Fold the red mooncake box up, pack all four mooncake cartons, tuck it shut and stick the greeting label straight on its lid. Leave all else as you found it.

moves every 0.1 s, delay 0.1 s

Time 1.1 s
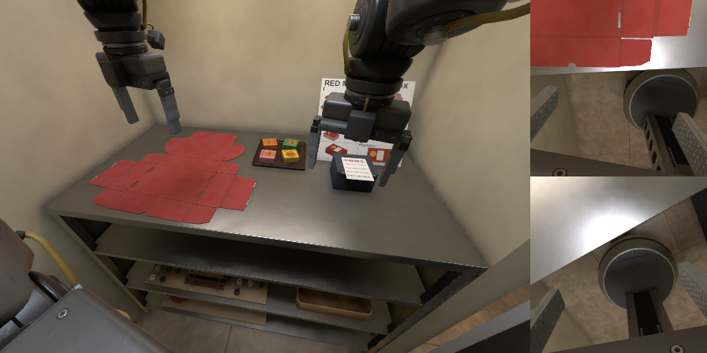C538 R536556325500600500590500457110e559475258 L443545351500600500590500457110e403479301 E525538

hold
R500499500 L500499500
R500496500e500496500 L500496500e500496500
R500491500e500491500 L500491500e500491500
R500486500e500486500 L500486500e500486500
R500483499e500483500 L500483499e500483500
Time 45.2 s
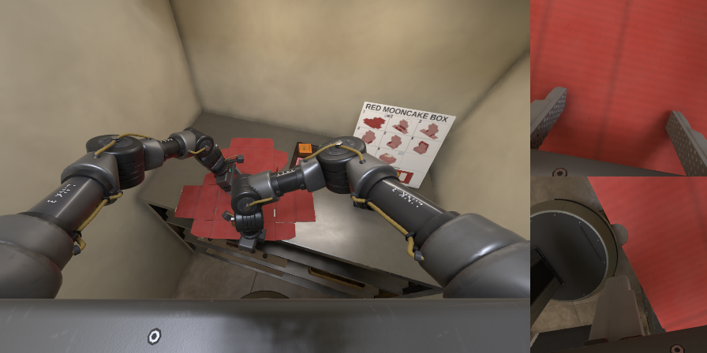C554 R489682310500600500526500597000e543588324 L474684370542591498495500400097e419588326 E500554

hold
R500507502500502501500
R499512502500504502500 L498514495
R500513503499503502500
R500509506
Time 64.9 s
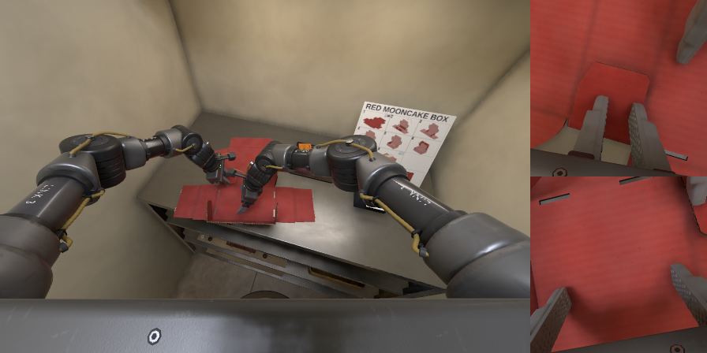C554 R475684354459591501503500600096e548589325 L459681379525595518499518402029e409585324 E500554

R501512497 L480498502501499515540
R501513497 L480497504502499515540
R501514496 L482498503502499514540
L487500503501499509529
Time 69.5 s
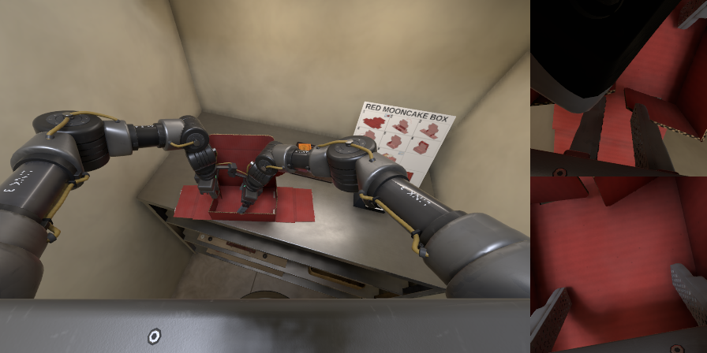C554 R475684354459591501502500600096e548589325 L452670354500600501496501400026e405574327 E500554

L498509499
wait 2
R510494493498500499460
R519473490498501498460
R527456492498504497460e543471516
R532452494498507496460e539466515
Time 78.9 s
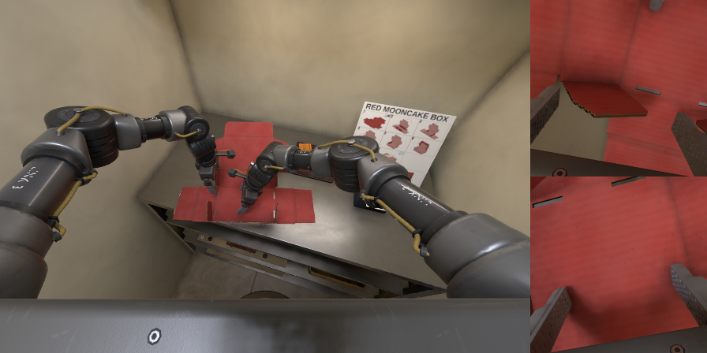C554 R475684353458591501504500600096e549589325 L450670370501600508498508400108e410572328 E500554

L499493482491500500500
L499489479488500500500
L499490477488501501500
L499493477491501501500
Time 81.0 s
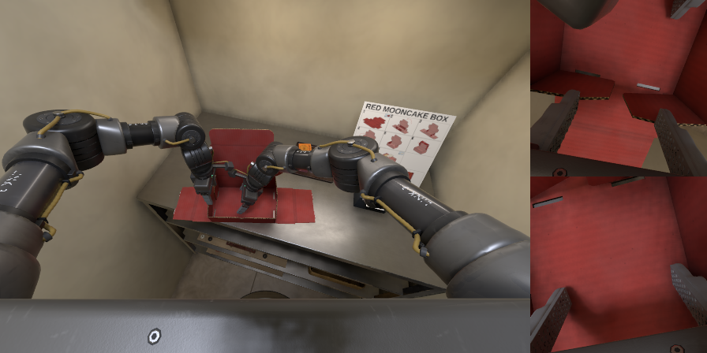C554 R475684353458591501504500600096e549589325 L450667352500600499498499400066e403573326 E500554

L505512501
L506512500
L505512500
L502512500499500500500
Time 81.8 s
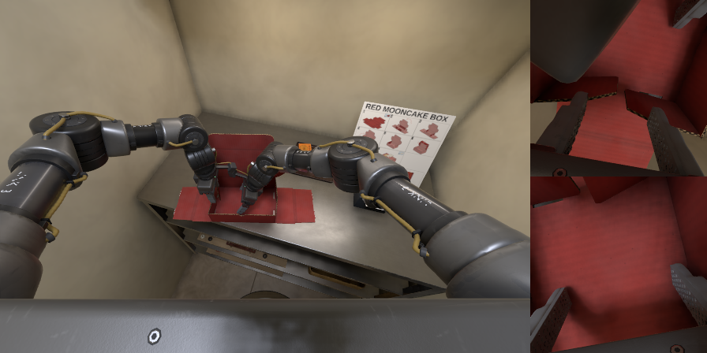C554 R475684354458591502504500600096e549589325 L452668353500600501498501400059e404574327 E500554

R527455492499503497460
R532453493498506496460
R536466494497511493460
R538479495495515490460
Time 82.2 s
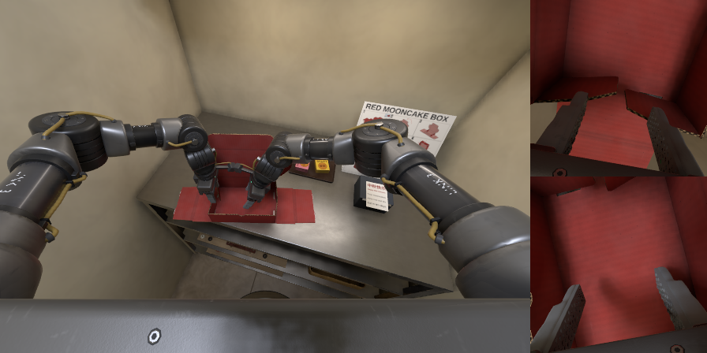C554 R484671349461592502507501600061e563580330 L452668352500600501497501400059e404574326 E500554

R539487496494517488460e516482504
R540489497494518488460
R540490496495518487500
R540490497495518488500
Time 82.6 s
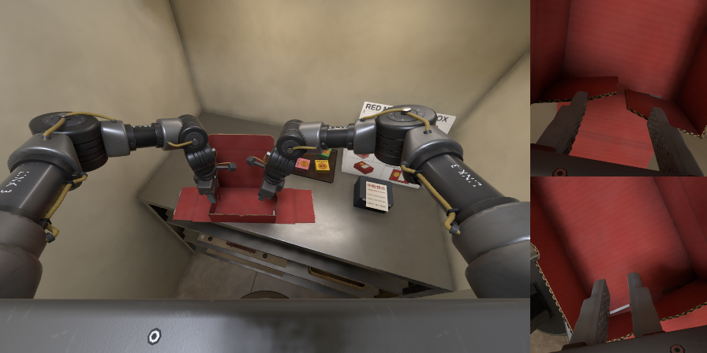C554 R499664347474597503528505596012e571573331 L452668352500600501497501400059e404574326 E500554

R539493498495518489500
R539496500496519491500 L498512499
R537501501497520493500
R536504502498521495500e522499497
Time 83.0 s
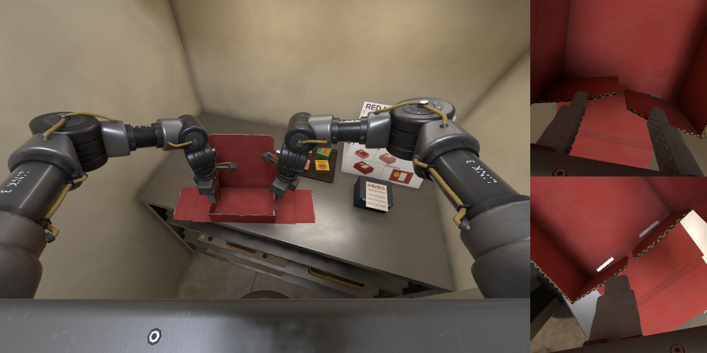C554 R514661346488599502550504586000e576570332 L452668352500600501497501400059e404574326 E500554

R535507503498522496500 L498513499
R534507504498521497500
R534507504498521497500
R533507504498521497500
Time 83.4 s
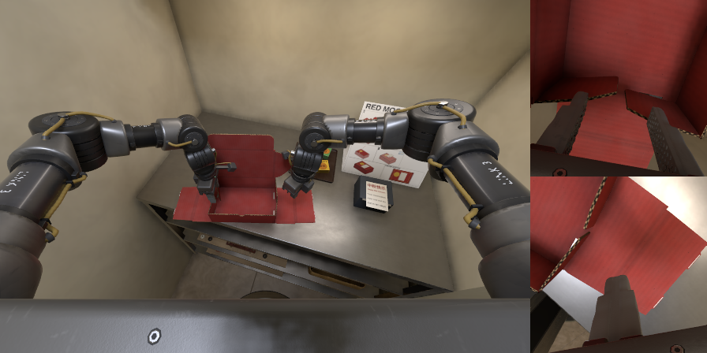C554 R527662346494600502573503568000e585570330 L452668352500600501497501400058e404574326 E500554

R534508504499521497500 L497514499
R534510504499521497500
R534517505499521497500
R531525506500521498500
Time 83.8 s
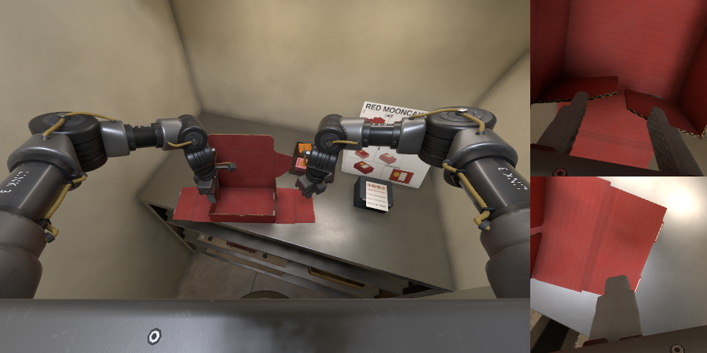C554 R540665347498600501589501546000e594572327 L452668352500600501497501400058e404574326 E500554

R526536506501518499500e513517490
R520540506502514499500e508521490
R511530505502508500500e503516493
R504514503
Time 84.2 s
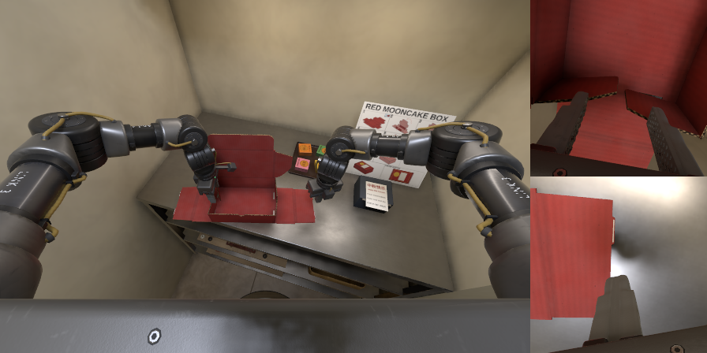C554 R551676348500600502597499523000e598579324 L452668352500600501497501400058e403574326 E500554

hold
hold
hold
hold
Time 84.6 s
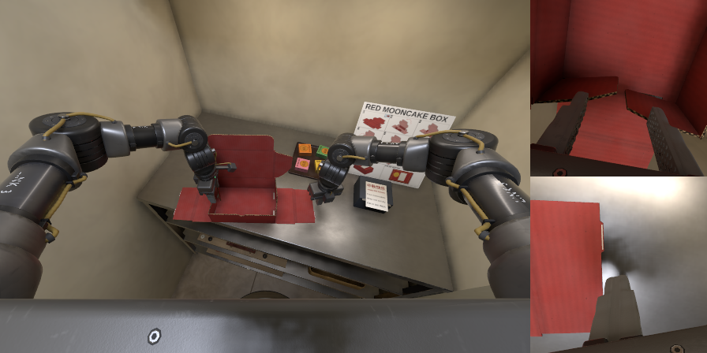C554 R552680349500600504598499520000e599581323 L452669352501600501497501400058e404574326 E500554

R499501503
hold
R498501503
hold
hold
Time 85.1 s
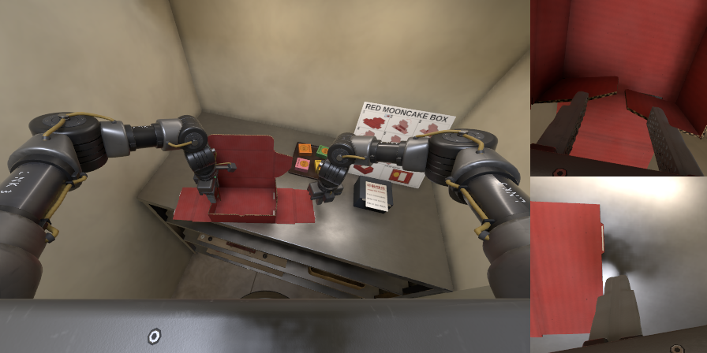C554 R552680349500600504598499520000e599581323 L452669352501600501497501400058e404574326 E500554

hold
R499511503
R499519504
R498520503
R495512503
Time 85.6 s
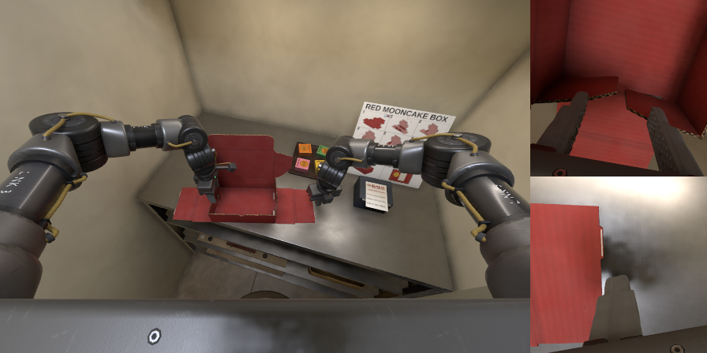C554 R552684350500600503598499520000e598583322 L452669352501600501497501400058e404574326 E500554

R494505502
R494502502
R494501502
R494501502
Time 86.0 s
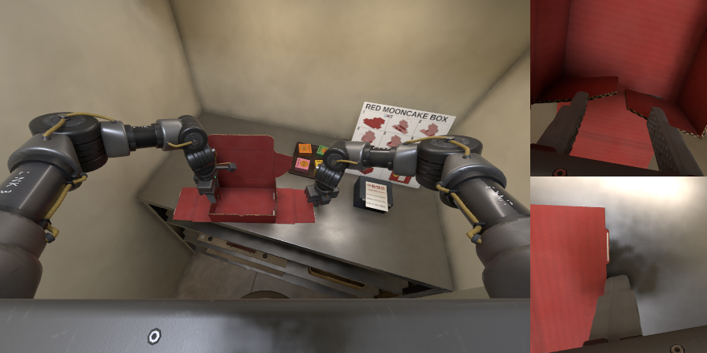C554 R551686350500600504598499520000e596585322 L452669352501600501497501400058e404574326 E500554

hold
R494501502
hold
hold
hold
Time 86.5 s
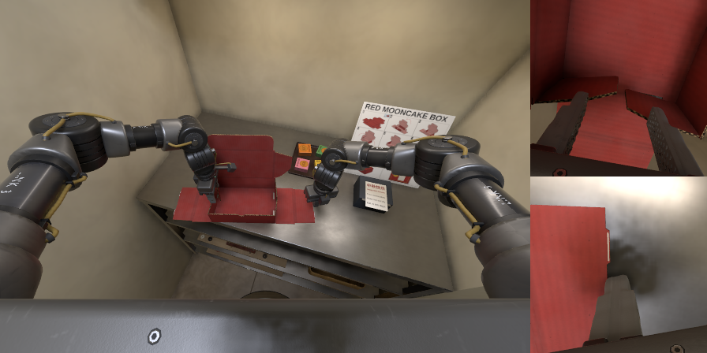C554 R550686350501600504598498520000e595585323 L452669352500600501497501400058e403574326 E500554

R493501502500499501500
R493500502502499501500
R493499501505499501500
R493498501508500501500
R493497501510500501500 L497514499
R493497502512499501500
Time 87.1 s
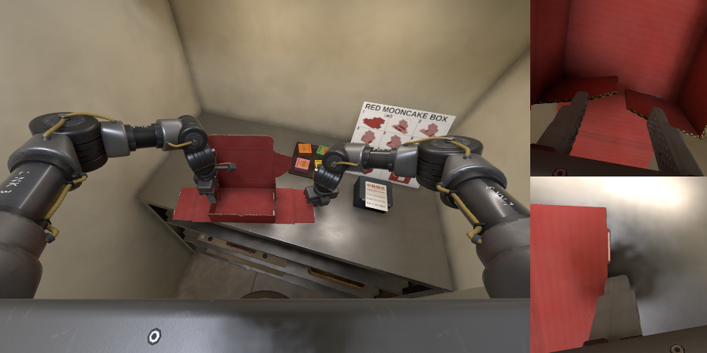C554 R550686350502600509598497520000e596585322 L452669352500600501497501400058e403574326 E500554

R493496502513500501500
R493495501513504502500
R492493501512509504500e510503494
R491491501508514506500e507502496
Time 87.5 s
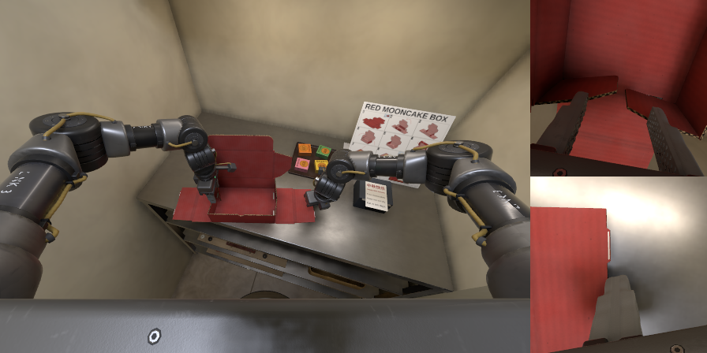C554 R550684350502597525598493517000e600586320 L452669352500600501497501400058e403574326 E500554

R491488500504517507500e504499499
R490486500501518507500 L496511499
R489484500500517508500 L496509499
R488482501496511513500
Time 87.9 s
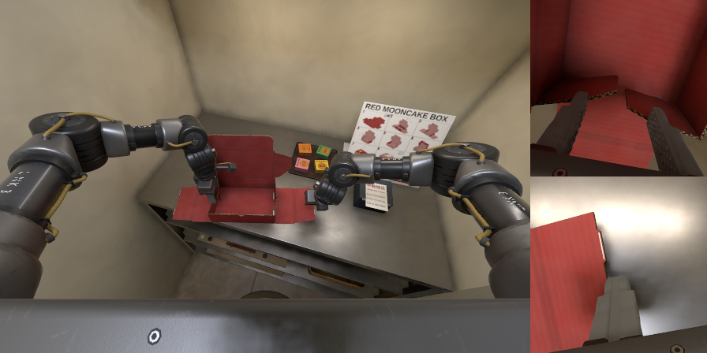C554 R549680349502595532600499496000e602586319 L452668352500600501497501400058e403574326 E500554

R488480502494503517500 L498509499
R486479503492497520500
R484480503490495520500
R479481503489494519500
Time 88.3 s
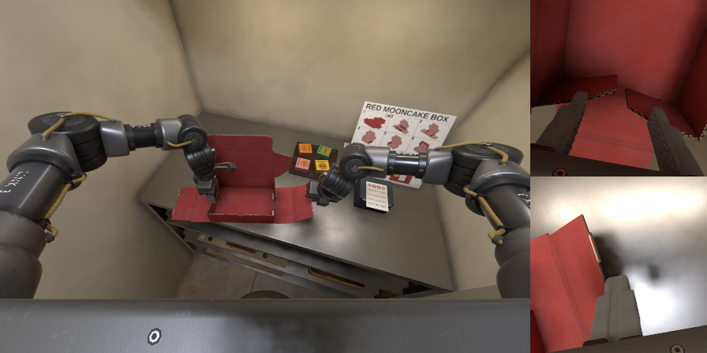C554 R545672349487596526598517488000e610583316 L452668352500600501498501400059e403574326 E500554

R474481503488492517500
R469480502489488512500
R466480502492484506500e477486519
R465481502497481499500
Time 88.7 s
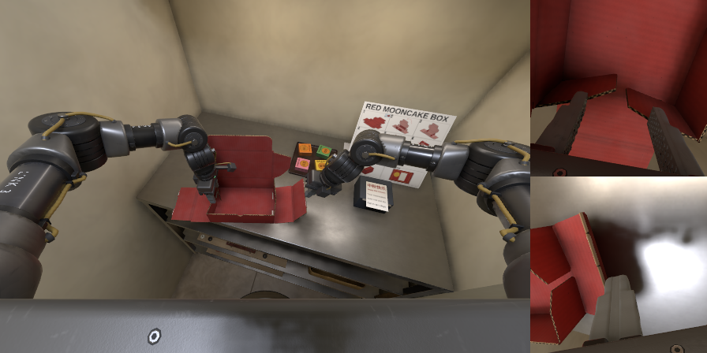C554 R537665349465593509593536494000e612581315 L452668352500600501498501400059e403574326 E500554

R467484503502481496500
R478490502503487496500
R490497502
hold
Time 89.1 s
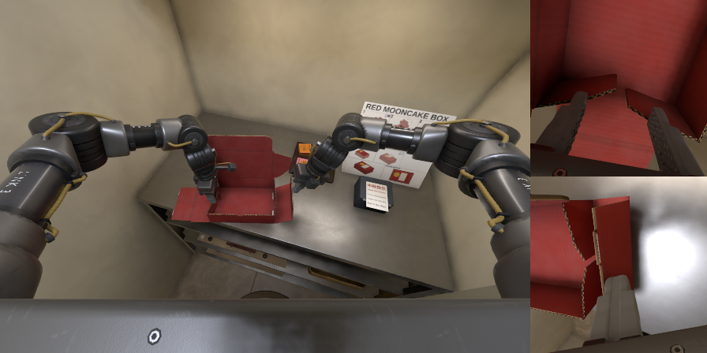C554 R526658350466594501593534515000e602575323 L452668352500600500498500400059e404574326 E500554

hold
R499501501
R498503501500500502540
R498512500500500508540
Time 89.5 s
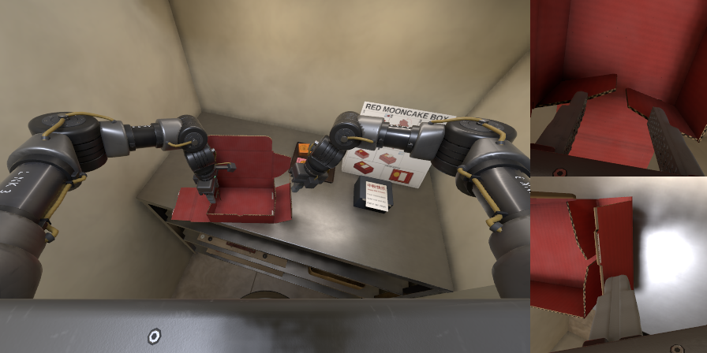C554 R526658350466594501593533516000e601575323 L452668352500600501498501400059e403574326 E500554

R498522499500500514540
R495528499500500517540
R490528500500500517537
R484527501500500514500
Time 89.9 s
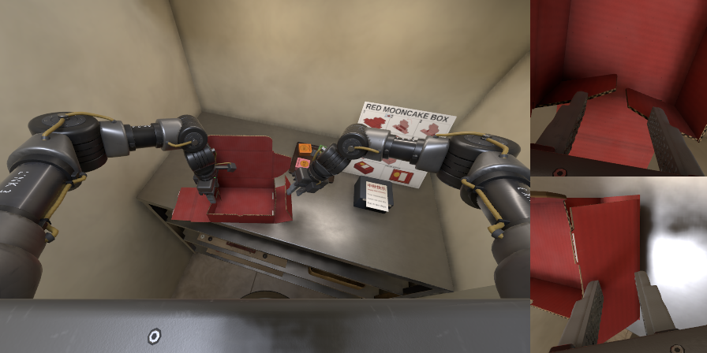C554 R525664350453588501587546516039e606582318 L452668352500600501498501400059e403574326 E500554

R481522501500500510500
R478508501500500504500
R476495501500500498500
R473487501500501491500e474487519
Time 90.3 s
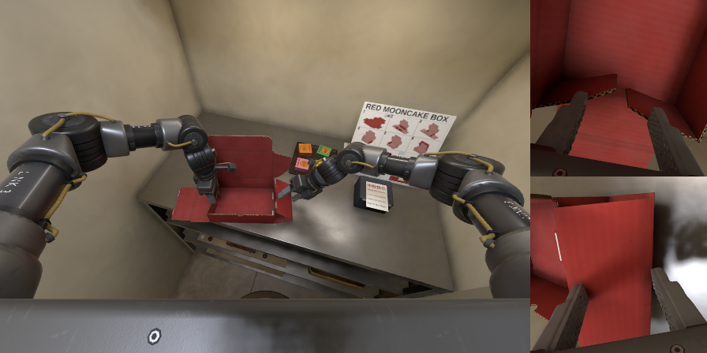C554 R520672350441581501580558516061e605591315 L452668352500600501498501400059e404574326 E500554

R472489501501501486500
R474494501502502482500
R477498501502504481500
R479501501503505481500
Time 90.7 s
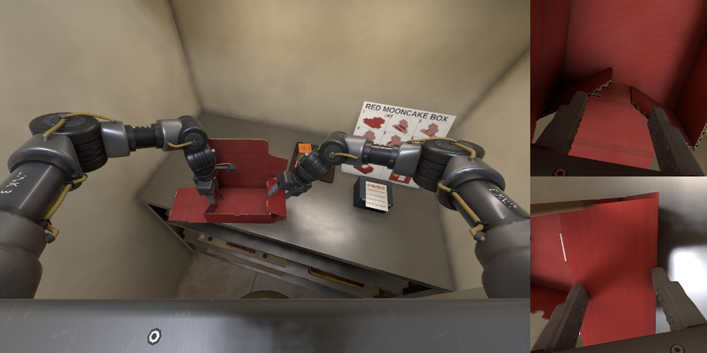C554 R511668350455589503589544514062e594585322 L452669352500600501498501400060e404574326 E500554

R481505501504505481500
R483508501505505481500
R485511502505506482500
R488515505507508485500
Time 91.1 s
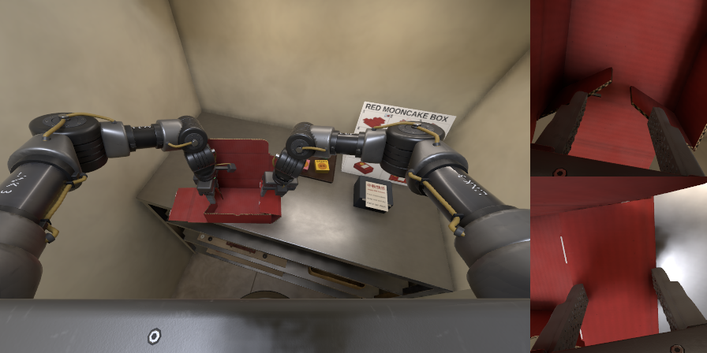C554 R505667350481598510598518510062e574581329 L452669352500600501498501400060e403574326 E500554

R492518508508508487500
R493518508506506492500
L499507501
hold
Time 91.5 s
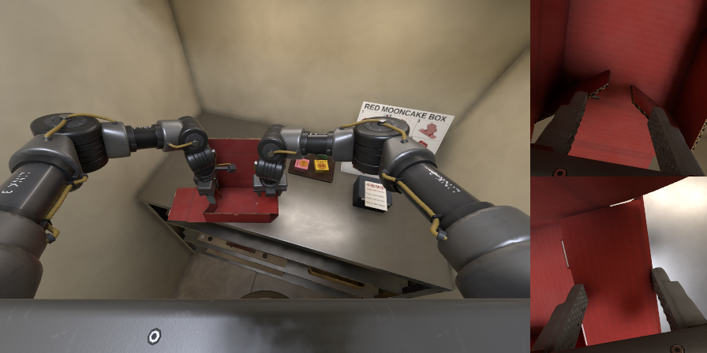C554 R503667353500598520600499503062e558580331 L451669353499600501498501400060e403574328 E500554

R496516506
R496516506501502500500
hold
hold
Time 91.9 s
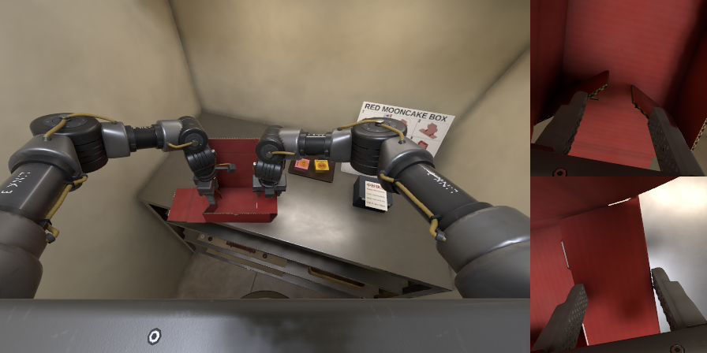C554 R503668352500598520600499503062e558580331 L451669352500600501498501400060e403574327 E500554

hold
hold
hold
R497515506
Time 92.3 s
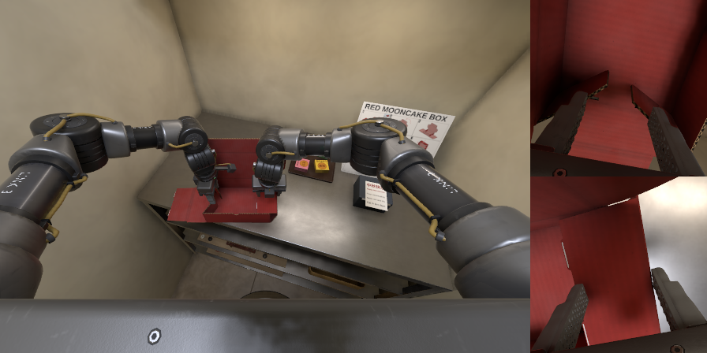C554 R503668352500598520600499502062e558580331 L452669352500600501498501400060e403574327 E500554

R497514506500500500500
R500508504498496505500e516499501 L498509503
R503501502495492511500e535499501 L497511503
R504499502493490516500 L496512503
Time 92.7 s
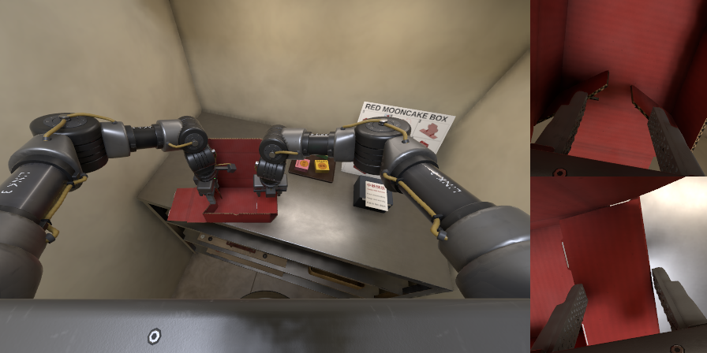C554 R504668352495598518600504505063e561580330 L452669352500600500498500400060e404574327 E500554

R503498502493491518500
R501500503493493519500 L495513502
R498501503494494518500
R492504503497497507500 L495514503
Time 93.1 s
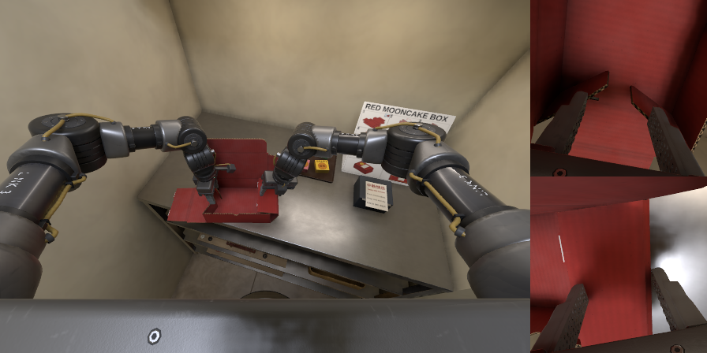C554 R504667352474596509596524514062e577582329 L451669352500600501497501400059e403574326 E500554

R485506504501501495500 L495514502
R479507504503504485500
R479509503504505483500
R485509503503503488500e459494504
